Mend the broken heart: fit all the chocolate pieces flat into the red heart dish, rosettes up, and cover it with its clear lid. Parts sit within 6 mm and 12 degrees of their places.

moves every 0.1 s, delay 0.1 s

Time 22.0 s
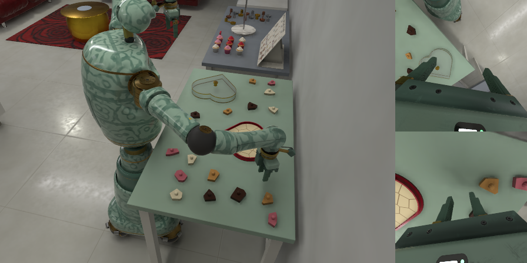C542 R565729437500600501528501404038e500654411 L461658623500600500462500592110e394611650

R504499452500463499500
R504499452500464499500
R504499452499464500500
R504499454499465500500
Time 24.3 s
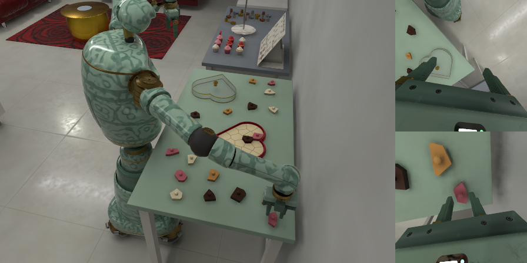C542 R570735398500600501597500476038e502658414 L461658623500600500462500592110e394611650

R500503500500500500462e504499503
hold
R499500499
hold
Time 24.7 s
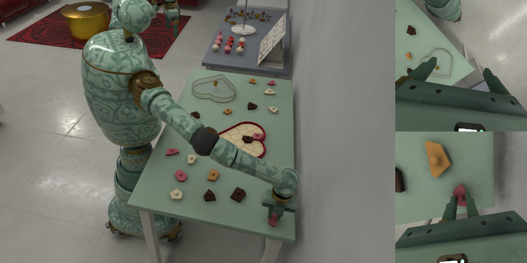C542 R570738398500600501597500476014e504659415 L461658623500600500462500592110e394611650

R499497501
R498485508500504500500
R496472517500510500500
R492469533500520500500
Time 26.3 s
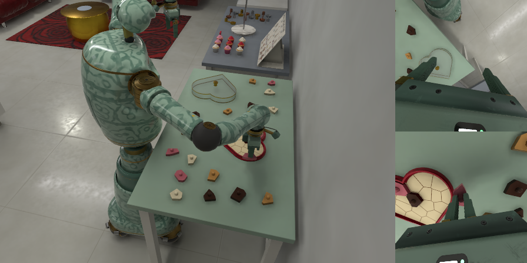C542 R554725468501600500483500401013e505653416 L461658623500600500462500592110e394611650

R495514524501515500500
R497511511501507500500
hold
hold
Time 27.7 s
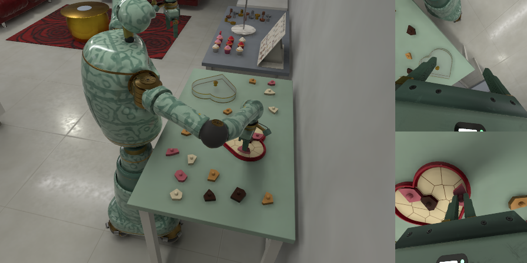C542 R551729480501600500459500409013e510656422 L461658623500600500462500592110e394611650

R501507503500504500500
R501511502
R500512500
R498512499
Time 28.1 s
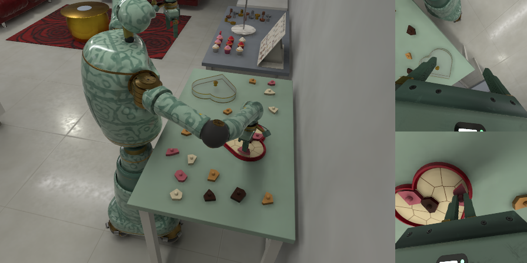C542 R551732480500600500456500410013e511657423 L461658623500600500462500592110e394611650

R497511498
R499507498
R500503499500500500511
hold
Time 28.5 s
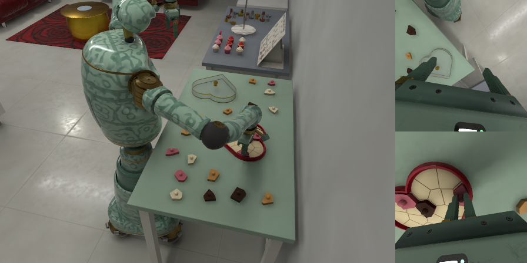C542 R551736480500600501456501410013e511659423 L461658623500600500462500592110e394611650

hold
hold
R499498500
R499489500
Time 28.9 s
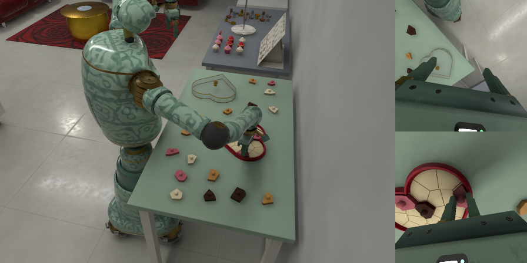C542 R551737480500600500456500410024e511659423 L461658623500600500462500592110e394611650

R499480501
R499480507500497500500
R498485516500494500514
R495492532500488500500e515496519
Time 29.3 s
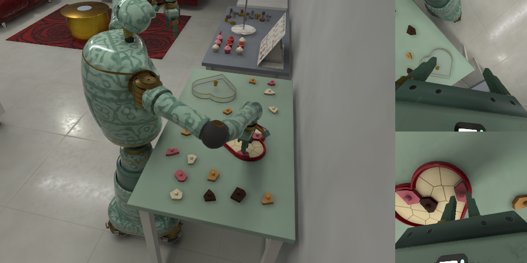C542 R551731481501600500457501410024e511657423 L461658623500600500462500592110e394611650

R493497546500482500500e522497530
R492499555500479500500
R491500558500478500500
R491499559500478500500
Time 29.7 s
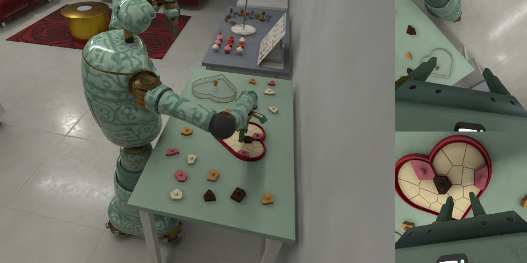C542 R548729499500600500480500402038e519656434 L461658623500600500462500592110e394611650

R491499558500478500500
R491500559500477500500
R491500559500477500500
R491499559501477500500
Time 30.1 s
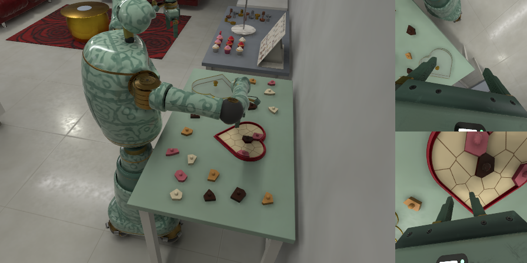C542 R544729524500600499514499401038e527657456 L461658623500600500462500592110e394611650

R492499558501478500500
R492499556501479500500
R493500551501481500500
R495501538501485499500
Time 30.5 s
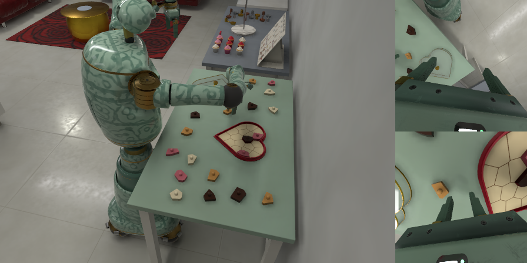C542 R539729549499600499545500411038e528657480 L461658623500600500462500592110e394611650

R497503523501491499500
R499502510
R500501502500499500500
R500500499
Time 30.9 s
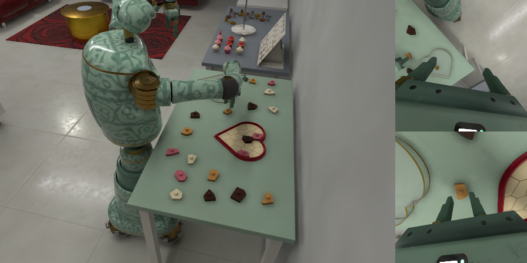C542 R537730561500600500558500419038e526658491 L461658623500600500462500592110e394611650

hold
hold
hold
R499508499
R499516499
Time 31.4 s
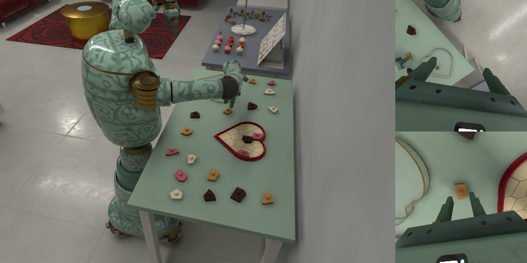C542 R537730561500600499559500419038e526658491 L461658623500600500462500592110e394611650

R499518499
R500516499
R500510499
R500503500501500500462
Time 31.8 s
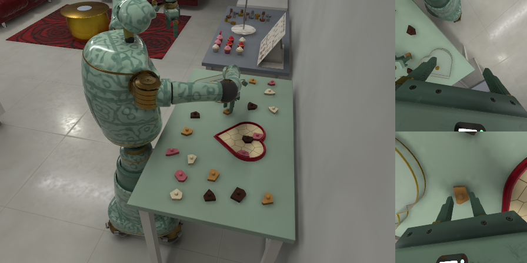C542 R537737561500600499559500419038e525662492 L461658623500600500462500592110e394611650

hold
hold
hold
R500498498
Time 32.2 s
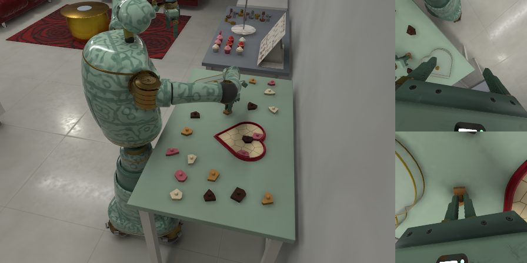C542 R537738561500600500559500419013e525663492 L461658623500600500462500592110e394611650

R501485493500503499500
R503471485500507499500
R505467472500513500500
R508474459500519501500
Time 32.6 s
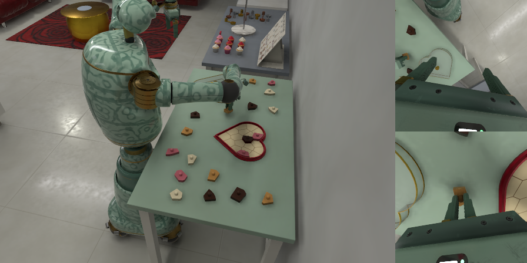C542 R538732558501600501554500416013e527659487 L461658623500600500462500592110e394611650

R510485450500522501500
R511495447500524501500
R510500446499524501500
R510500446499524501500
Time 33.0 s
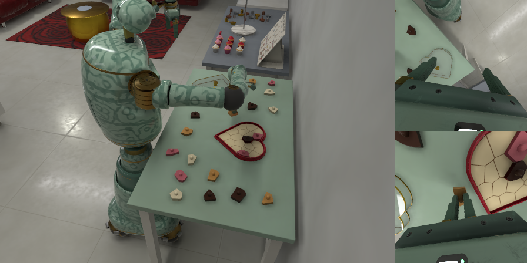C542 R543725538501600501526501404013e529655467 L461658623500600500462500592110e394611650

R511500446499525500500
R511500446500525500500
R511500446500524500500
R511499447499524500500
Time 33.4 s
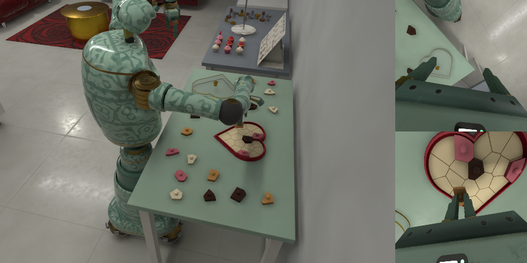C542 R548725515501600501490501401013e525656447 L461658623500600500462500592110e394611650

R510499449499523500500
R509501454500521500500
R507508466500515500500
R504514479499509500500
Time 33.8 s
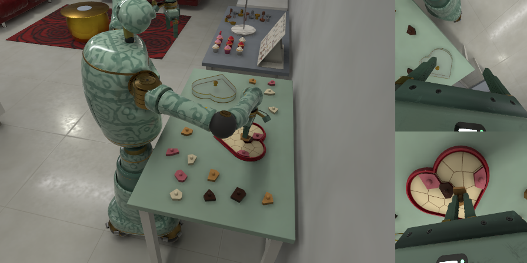C542 R553725493501600501457501410013e517656431 L461658623500600500462500592110e394611650

R502511491499504500500
R500504497
hold
hold
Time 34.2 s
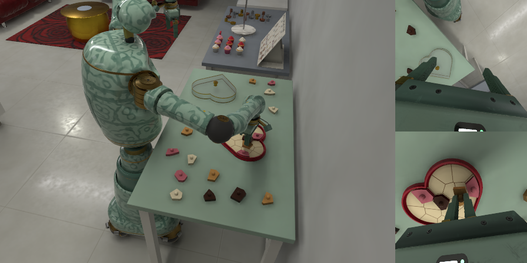C542 R554729488500600500449500414013e515657428 L461658623500600500462500592110e394611650

R500503502
R499507503500499500500
R499511502
R499512500
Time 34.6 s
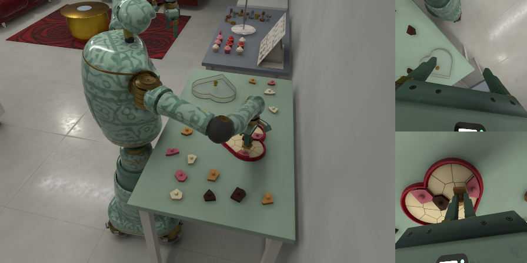C542 R554731488500600500450500413013e516658429 L461658623500600500462500592110e394611650

R499512498
R498511497
R499507498
R499503499500500500511
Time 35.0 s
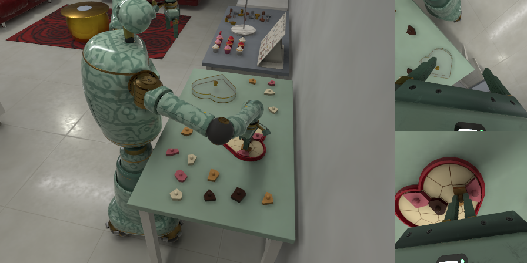C542 R554736488500600500450500413013e515660429 L461658623500600500462500592110e394611650

hold
hold
hold
R500498500
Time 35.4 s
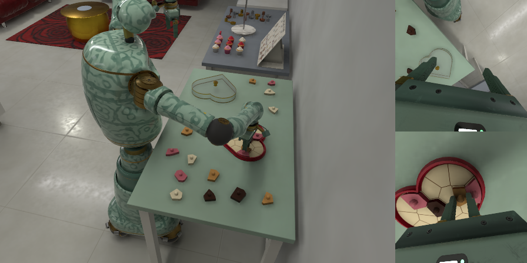C542 R554737487500600500450500413024e515661429 L461658623500600500462500592110e394611650

R500489500
R500480499
R498480494
R496485485500499500514e492490488
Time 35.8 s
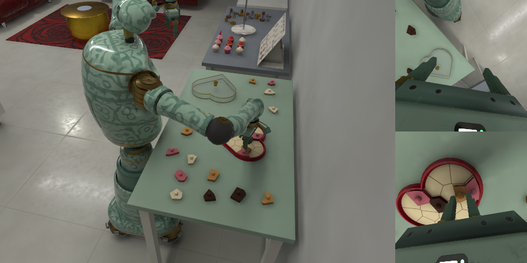C542 R554732487501600500450500413024e515659428 L461658623500600500462500592110e394611650

R493492471500497500500e484491479
R490497457500496500500
R487500449501495501500
R486500447501495501500
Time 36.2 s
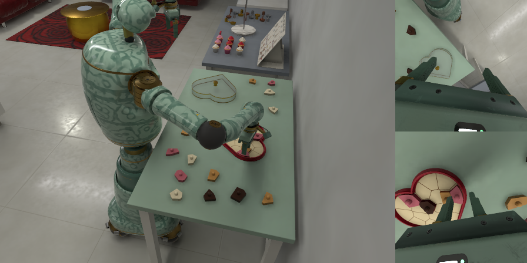C542 R551729473501600500454501411038e508655419 L461658623500600500462500592110e394611650

R486500446500496500500
R486500446499495500500
R487500445500495501500
R487500446500495501500
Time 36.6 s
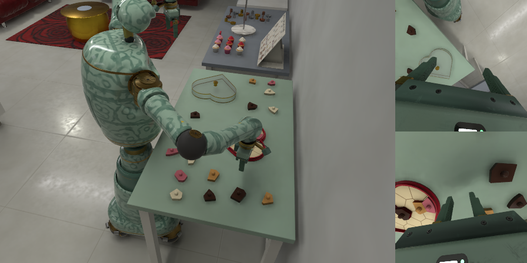C542 R545729449501600500461501408038e493654406 L461658623500600500462500592110e394611650

R487500448500496500500
R488500453500496500500
R491501466499497500500e480499492
R495503478499498500500e489501495
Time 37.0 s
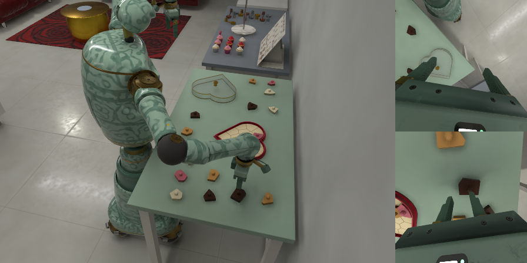C542 R540729428500600501467501406038e479651399 L461658623500600500462500592110e394611650

R498502490e495501497
Re499500500
hold
hold
hold
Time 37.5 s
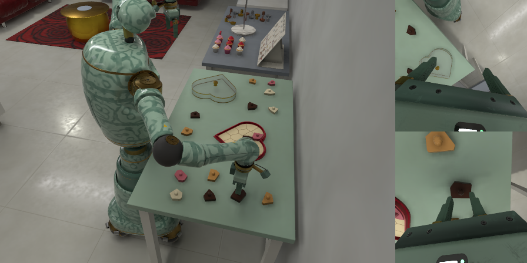C542 R540730424500600500468500405038e476652398 L461658623500600500462500592110e394611650

hold
R501508500
R501516500
R501519500
R500516500
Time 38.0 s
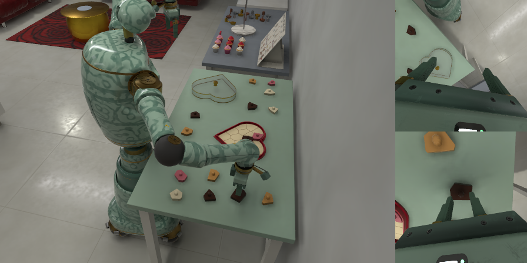C542 R540733424500600500469500405038e477652398 L461658623500600500462500592110e394611650

R500510500
hold
R499500500
R499499499500500500462
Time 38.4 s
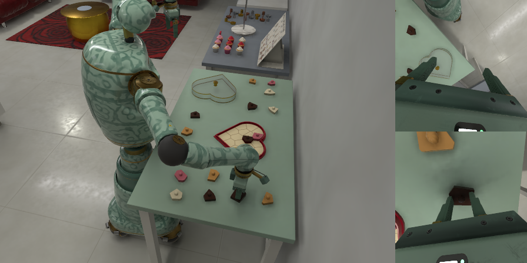C542 R540738424500600500469500405038e479653399 L461658623500600500462500592110e394611650

hold
R500500500
hold
R500497502
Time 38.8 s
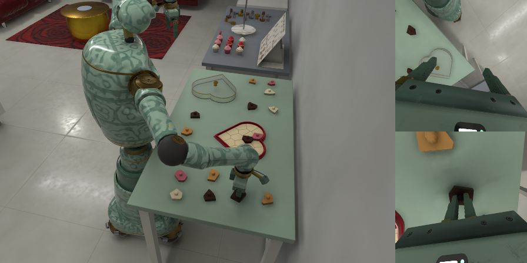C542 R540738424500600500469500405013e479653399 L461658623500600500462500592110e394611650

R499484507500501500500
R498471515500502500500
R497469529500504500500
R496475543500505500500
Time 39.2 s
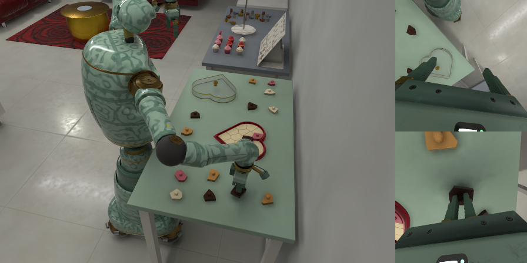C542 R540732427500600500467500406013e477652398 L461658623500600500462500592110e394611650

R496486551500506501500
R495495554500507501500
R495499555500507500500
R495499555501506500500
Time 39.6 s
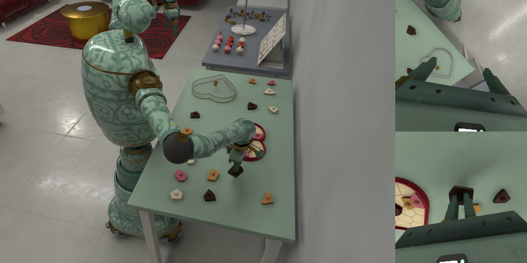C542 R538725445500600500460500408013e484652401 L461658623500600500462500592110e394611650

R494500555501506500500e533502519
R494500554500507500500
R495499554500507500500
R494500555500506500500
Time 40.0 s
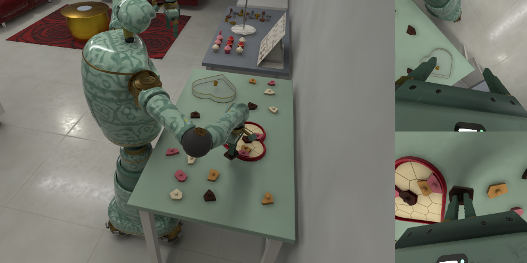C542 R535725471501600500450500414013e499654410 L461658623500600500462500592110e394611650

R495499554500506500500
R495499554501507500500
R495500552501507500500
R495501547500506500500
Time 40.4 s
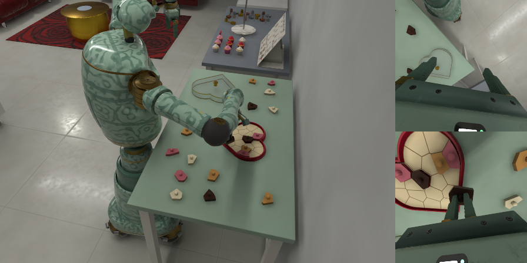C542 R532725495500600500441500419013e514657426 L461658623500600500462500592110e394611650

R496508534500504500500e517505531
R498514521501502499500
R499510509
hold
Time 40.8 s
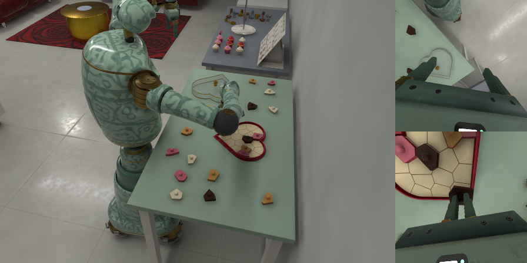C542 R531728511500600500436500423013e521659440 L461658623500600500462500592110e394611650

R500499500500500500500
hold
R500500500
R501503498
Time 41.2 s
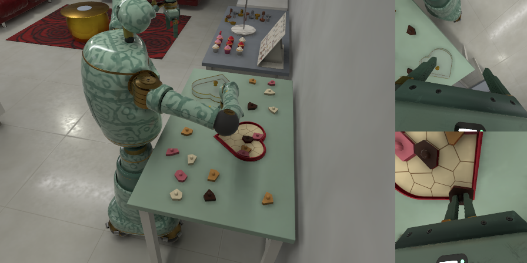C542 R531729511500600500436500423013e521660440 L461658623500600500462500592110e394611650

R502507498
R502510498
R500512499
R498512501
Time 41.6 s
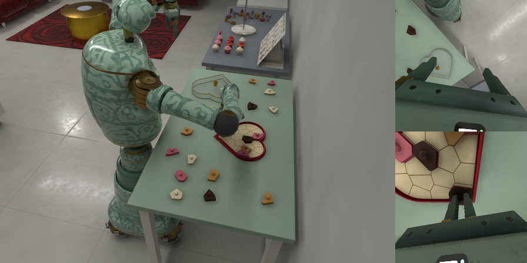C542 R531732511500600500436500423013e521661440 L461658623500600500462500592110e394611650

R496511501
R496507500
R498503500500500500510
R500501500
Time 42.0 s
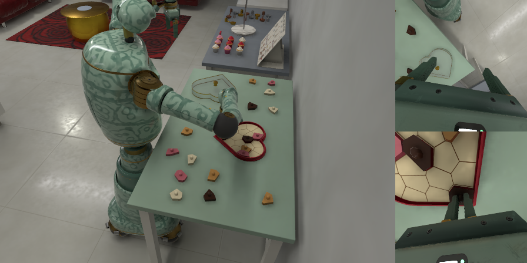C542 R530737511500600500436500423013e521664441 L461658623500600500462500592110e394611650

hold
hold
R499498500
R499489500
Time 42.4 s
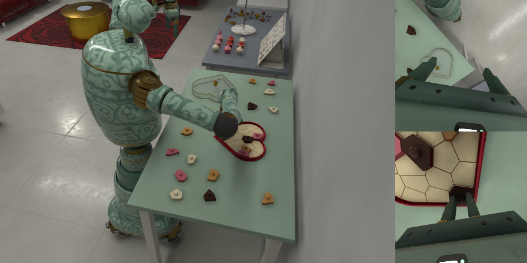C542 R530737511500600500436500423023e521664441 L461658623500600500462500592110e394611650

R500480499
R499480493
R496485484500500500514
R492492470500499500500
